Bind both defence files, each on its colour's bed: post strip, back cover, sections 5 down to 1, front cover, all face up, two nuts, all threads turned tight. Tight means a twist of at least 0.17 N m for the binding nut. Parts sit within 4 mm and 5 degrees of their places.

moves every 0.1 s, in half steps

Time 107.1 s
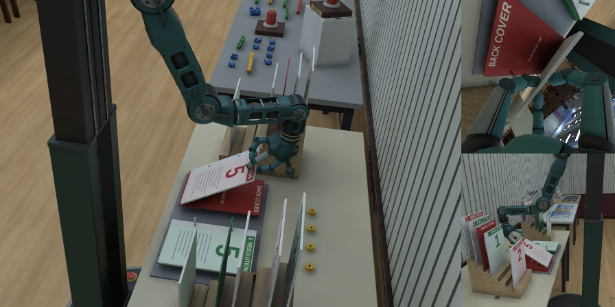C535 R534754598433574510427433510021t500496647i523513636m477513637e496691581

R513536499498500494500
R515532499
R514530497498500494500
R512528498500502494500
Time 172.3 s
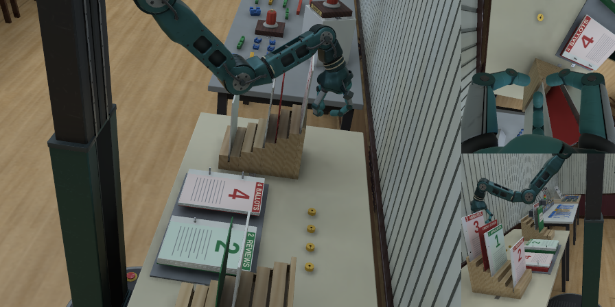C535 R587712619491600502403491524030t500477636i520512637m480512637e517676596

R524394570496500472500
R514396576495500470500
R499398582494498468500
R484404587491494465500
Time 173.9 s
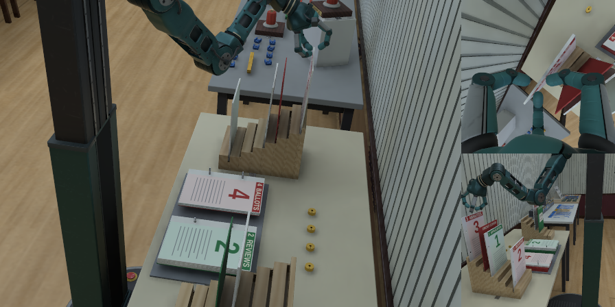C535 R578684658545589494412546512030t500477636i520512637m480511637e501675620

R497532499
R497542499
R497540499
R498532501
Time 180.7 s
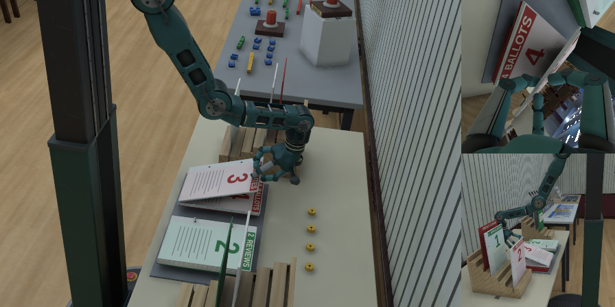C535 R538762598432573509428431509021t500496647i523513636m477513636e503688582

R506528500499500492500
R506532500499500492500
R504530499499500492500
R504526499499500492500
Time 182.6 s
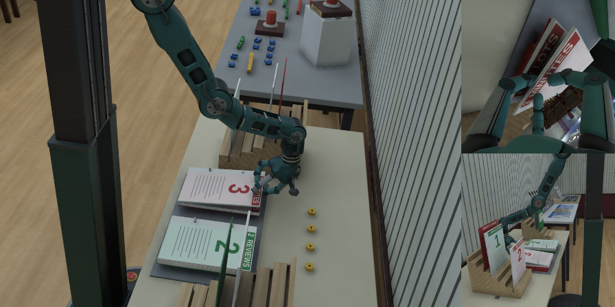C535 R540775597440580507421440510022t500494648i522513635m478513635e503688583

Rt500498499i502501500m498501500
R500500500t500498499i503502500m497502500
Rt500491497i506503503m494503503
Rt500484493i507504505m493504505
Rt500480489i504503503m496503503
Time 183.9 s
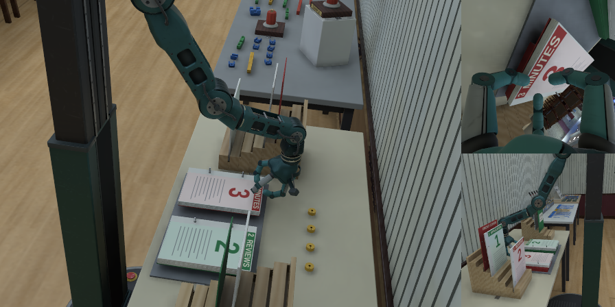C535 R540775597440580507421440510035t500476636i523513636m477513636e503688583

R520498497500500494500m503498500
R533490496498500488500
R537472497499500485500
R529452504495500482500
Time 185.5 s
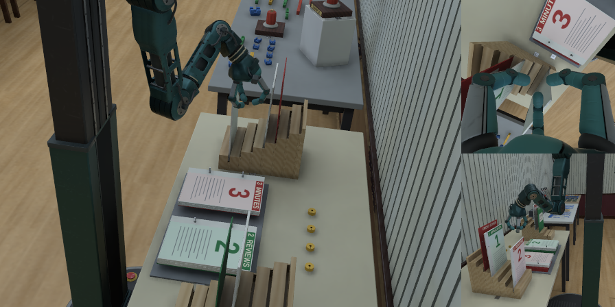C535 R527719636518598493403519518030t500477637i521512636m480512636e473696591

R461450616500494461500
R467472615499494464500
R475502608497494469500
R483528586497494475500
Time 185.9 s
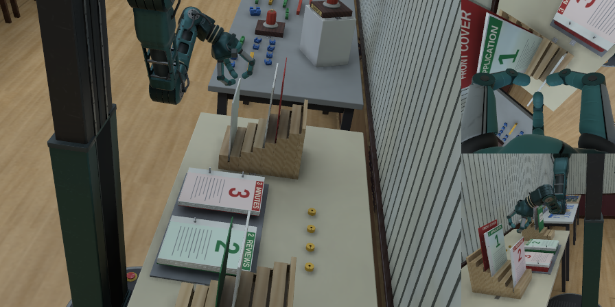C535 R521712659543590493411544514030t500477637i521512636m480512636e469692605

R493546548
R499546515501498497500
R502526499
hold
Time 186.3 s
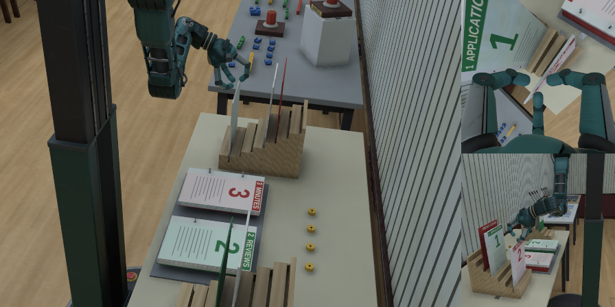C535 R520720666549587493414549512030t500477637i521512636m480512636e468691608

hold
hold
R500504500501500504500
R502510499501500508500
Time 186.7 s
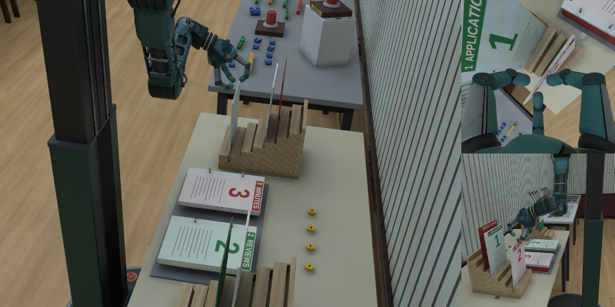C535 R520720666548588494413548512030t500477637i521512636m480512636e468691607

R503522497
R501532497
R499534498
R500526500
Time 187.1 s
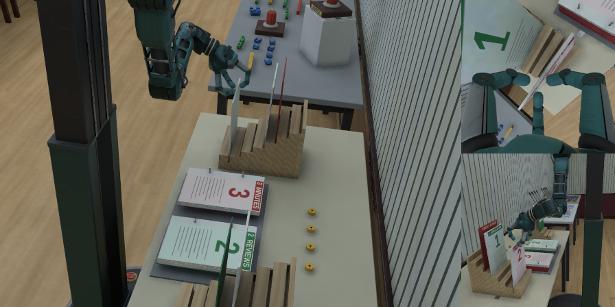C535 R520726665545589494412546512030t500477637i521512636m480512636e469692607

R504516500
R508508499
R513502499
R515502499
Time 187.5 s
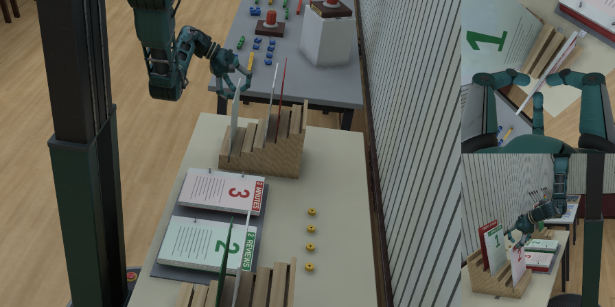C535 R522728665545589494412546512030t500477637i521512636m480512636e469692606

R510502498
R506506498
R498510501
R494512500
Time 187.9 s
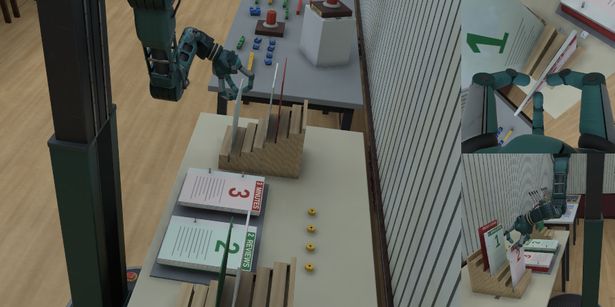C535 R523730665545589494412546512030t500477637i521512636m480512636e470692606

R494508500
hold
hold
hold
Rt500510506
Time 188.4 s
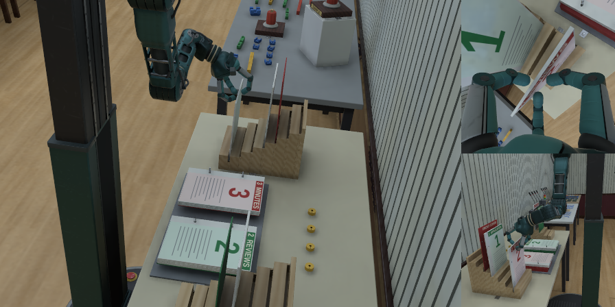C535 R522731665545589494412546512030t500477637i521512636m480512636e469692606

Rt500508508
Rt500509506
Rt500513501
Rt500515498
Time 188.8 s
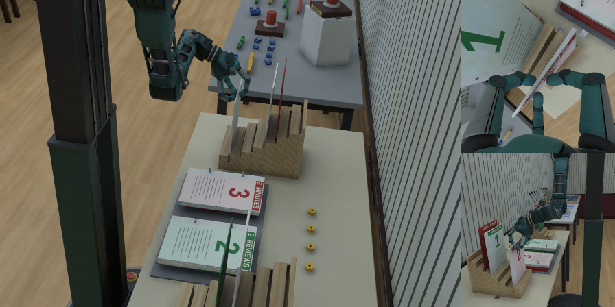C535 R522731665545589494412546512021t500490644i521512636m480512636e469692606

Rt500516496
Rt500518492
Rt500522487
Rt500521486i499499500
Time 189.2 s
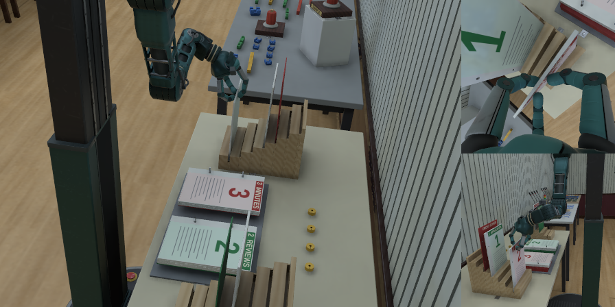C535 R522730665545589494412546512020t500495646i522513637m478513636e469692606

Rm502499500
hold
Ri497499499
R502500499
R504480499
R508456499
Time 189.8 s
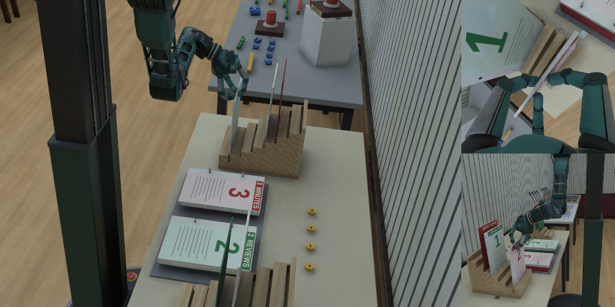C535 R523728665545589494412545512021t500496647i522513636m478513637e469692606

R510432498501500504500
R510418492502500512500
R507416474503502531500
R505424451506500549500
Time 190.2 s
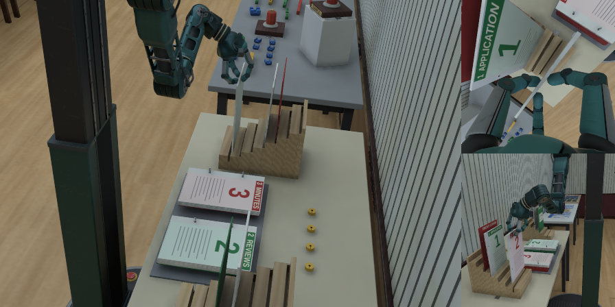C535 R524712662531595496406531513020t500496646i522513637m478513637e472691609

R513444422509492558500
R523466397513482557500
R537484383516472547500
R549496381519468538500
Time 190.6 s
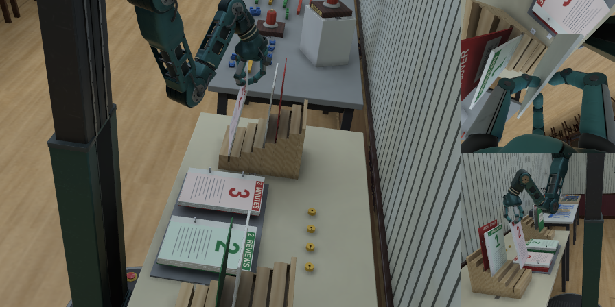C535 R529706641493599507400493499021t500496646i523513637m477513638e483691601

R556508384517470534500
R560522389514474537500
R563540397511482545500
R562554404507490553500
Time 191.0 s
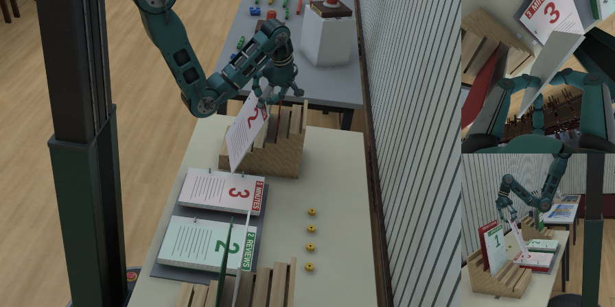C535 R540712618462591513408464482021t500497646i523513637m477513638e494691589

R544566419501500558500
R524572433493508560500
R493578443485514561500
R466584449477518562500
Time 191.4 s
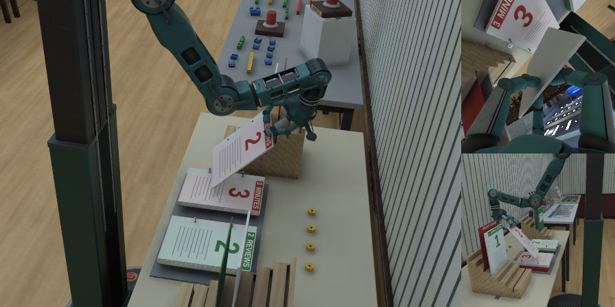C535 R542727604426566513432427490021t500497646i523513637m477513638e507685583

R450586459476516554500
R450580470477514541500
R466570483483508523500
R486556492
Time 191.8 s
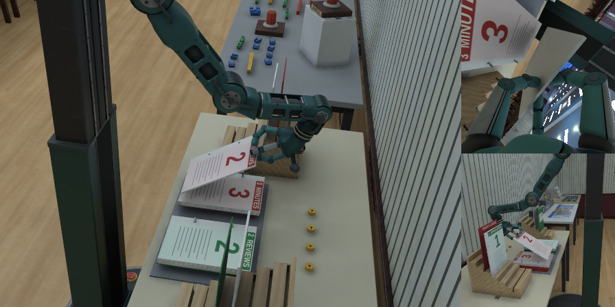C535 R533742598412547512454412506021t500497646i523513637m477513638e512682583

R497532499498500501500
hold
hold
R498500501
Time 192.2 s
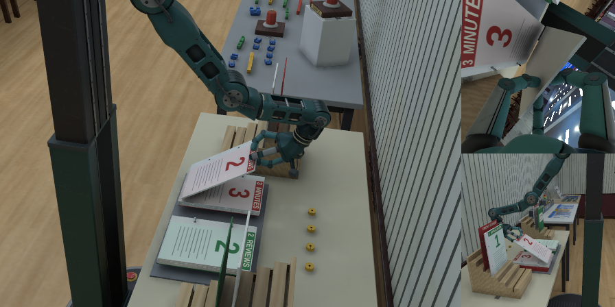C535 R533745598413547511453412506021t500497646i523513637m477513638e514681583

hold
R499508498501502502500
R501516497503504501500
R503520497501504497500
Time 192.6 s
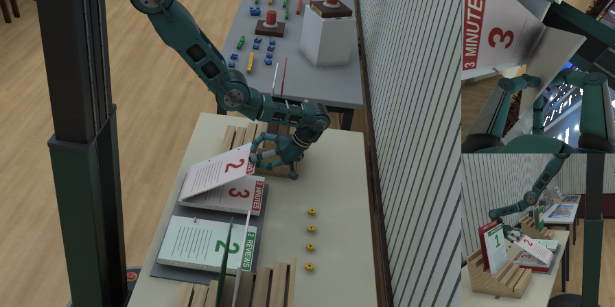C535 R533747598413547513453412506021t500497646i523513637m477513638e514681583

R504520499498502490500
R504518499497500482500
R504516499497500475500
R504516499496500474500
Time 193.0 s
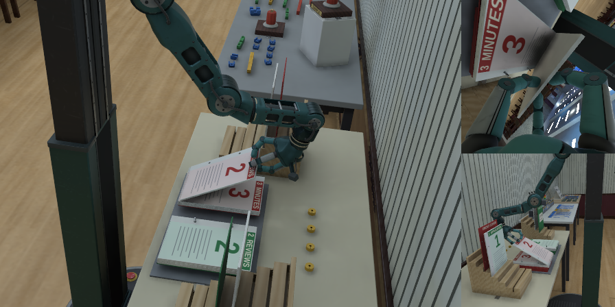C535 R535751598420559513441419508021t500497646i523513637m477513638e509685582

R504516500496500474500
R506522500497500480500
R510530498497500486500
R510536498498500488500
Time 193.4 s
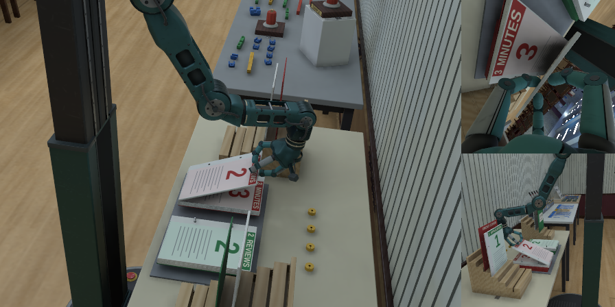C535 R537757598429569511431428510021t500496647i523513637m477513637e502688582

R510538498498500488500
R506534500498500490500
R506526500499500492500
R506520500498500494500
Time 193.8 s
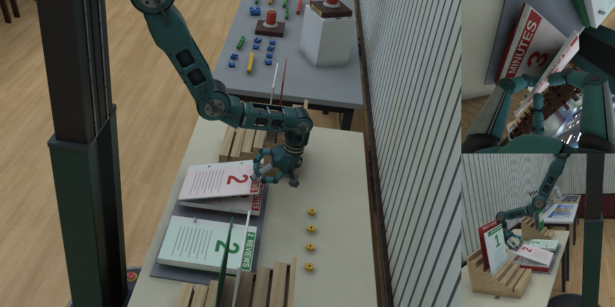C535 R538764597433574511427433511021t500496647i523513636m477513637e502689582

R506520500498500494500
R506522500497500493500
R504524499499500492500
R504524499499500492500
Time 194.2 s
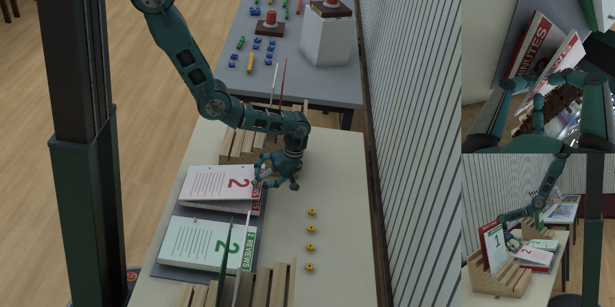C535 R539768597437577510424436511021t500496647i523513636m477513636e502688582

R502524499497500493500
R502524499497500493500
R500522500499500492500
R500516500
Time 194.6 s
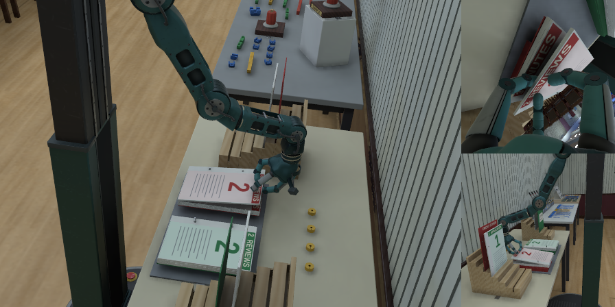C535 R540773597440580509421440512021t500496647i522513635m477513636e502689582

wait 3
Rt500512491i498499500m502499500
Rt500502499i499500500m501500500
Rt500499500i501500500m499500500
Rt500498499i502501500m498501500
Rt500498499i503502500
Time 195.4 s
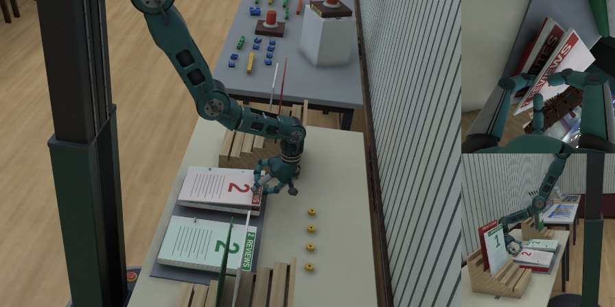C535 R540774597441580509421440512023t500494648i523513635m477513636e501689582

Rt500498499i503502500m497502500
Rt500487496i507504505m493504505
Rt500483492m494503505
Rt500481489i503502502m497502502
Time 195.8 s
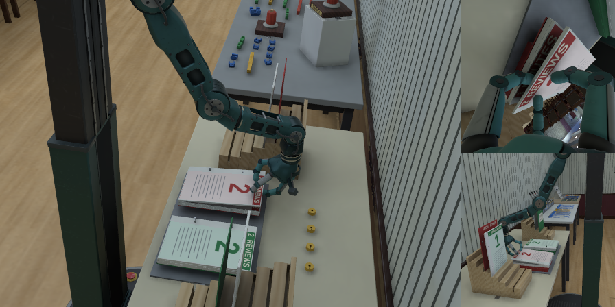C535 R540774597441580509421440512040t500482645i529517639m471517639e501689582

Rt500486486i499500497m501499497
Rt500492488i497498497m503498497
Rt500501497i497498498m503498498
Rt500506503i497498499m504498499
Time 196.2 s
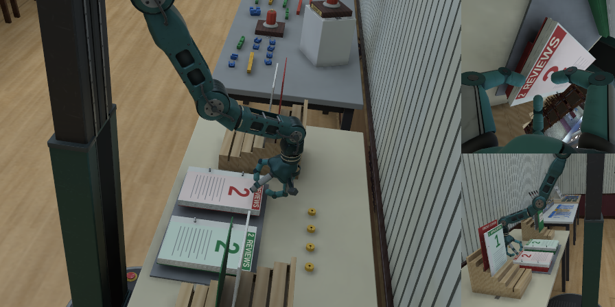C535 R540774597441580509421440512046t500469631i527516637m473516637e501689582

Rt500507506i496498500m504498500
Ri496498500m504497499
R504500500499500498500i495497500m504498500
R518500497498500494500m504498500
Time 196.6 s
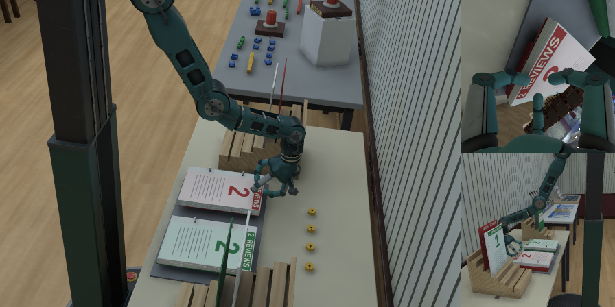C535 R540774597441580509420441512035t500476637i523513636m477513636e501689582

R530494495498500490500
R537476497499500487500
R537456501499500485500
R540434510495502482500
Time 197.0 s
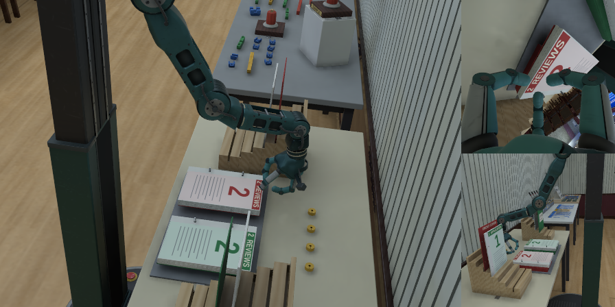C535 R548769597448585508416448513031t500476637i520512636m480512637e501689582

R542418525495502481500
R544404537496502478500
R545396545496502478500
R543392552495502476500
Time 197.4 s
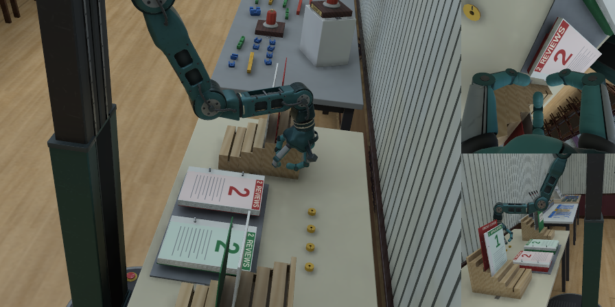C535 R557750603463593506409462516030t500476637i520512636m480512637e499690585

R539392558494504474500
R534392562494504474500
R529392566494502474500
R523394571496502472500
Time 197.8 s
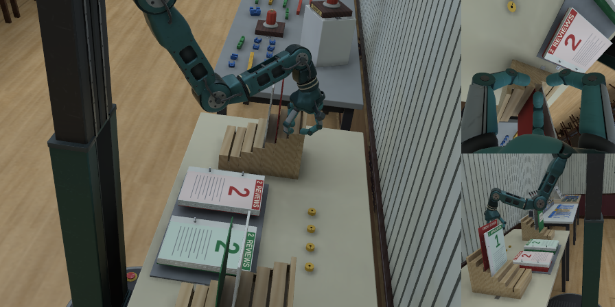C535 R565727616482598502404482519030t500476637i520512636m480512637e501687592

R515398573495502470500
R505400580494502468500
R493404584495500465500
R478414590495498465500
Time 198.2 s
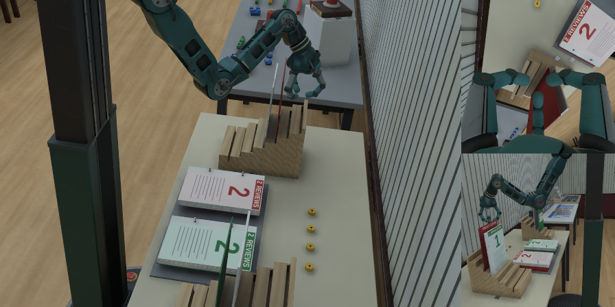C535 R567706632506600499402506520030t500476637i520512636m480512637e501684603

R464426595493496464500
R446442600492494462500
R435466598494494462500
R432500586495494464500
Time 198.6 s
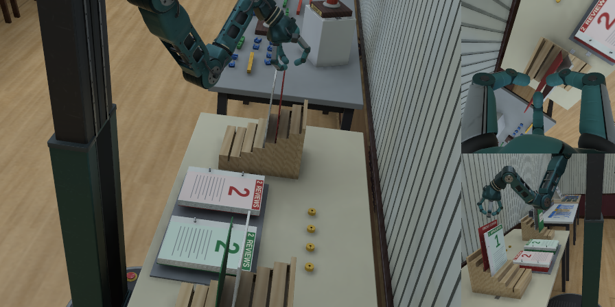C535 R558694653533594495407533516030t500476637i520512636m480512637e491683614

R442528567496494472500
R467546536496496484500
R489548511
R501532497
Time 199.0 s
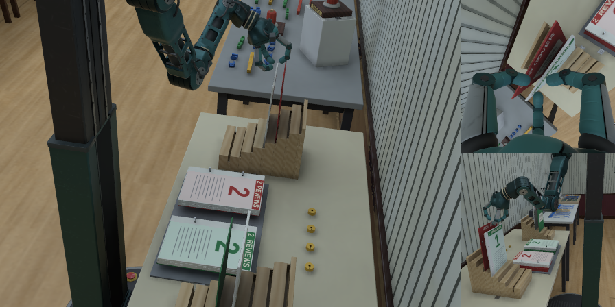C535 R550701662546589493412546512030t500476637i520512636m480512637e483686614

hold
hold
hold
hold
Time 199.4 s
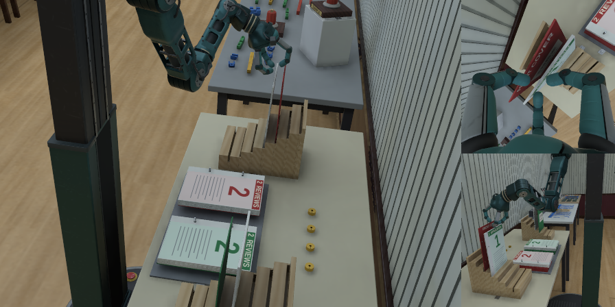C535 R550702662545589493412546512030t500476637i520512636m480512637e482686613

Rt500500503
Rt500509504
hold
Rt500507503
